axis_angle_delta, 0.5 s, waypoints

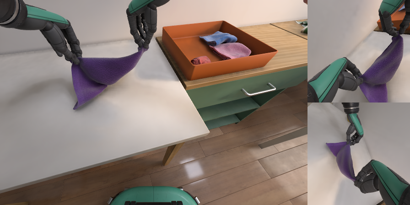R 587 30 926, 5 3 -100, 33 94 4, 0, tips 15 40 124, 16 57 125, 4 52 126, -13 48 122, -27 50 109. L 537 224 908, 6 -1 -100, -100 -1 -6, 1, tips 15 -40 124, 17 -58 126, 5 -54 125, -13 -50 122, -28 -51 110. Base. Head 0 32. Camera 245 0 1087, 59 0 -80, 0 -100 0

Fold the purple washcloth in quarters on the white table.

right position: -0.9 0.9 5.2; rotation: 0.23 0.10 -0.97 10.8; thumb: 0.4 3.4 -1.8; index: 0.3 -2.0 -0.9; middle: 0.1 -1.1 -0.6
left position: -1.3 0.3 3.7; rotation: 0.01 -0.75 -0.66 2.5; gripper: 0.0; thumb: 0.5 -3.4 -1.8; index: 0.3 2.0 -0.9; middle: 0.0 0.9 -0.5; ring: 0.0 0.0 0.0; little: 0.0 0.0 0.0
base: 0.0 0.0 0.0
